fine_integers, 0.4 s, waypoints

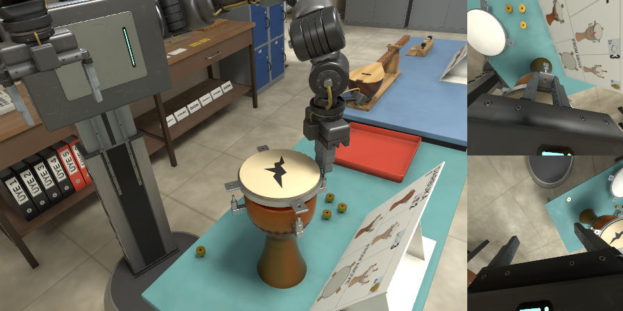R 360 -143 545, 0 0 -100, 0 100 0, 110. L 606 283 326, 0 0 -100, 92 -39 0, 26. Base. Camera 989 -207 780, -69 45 -57, 60 79 -10
35989,-14273,54514,0,31407,29,11000,60617,28319,32554,-26204,-17315,-79,2574,0,0,0

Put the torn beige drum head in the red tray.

35959,-14282,54517,0,31400,32,11000,60644,28309,33526,-26216,-17339,-4,0,1,0,0
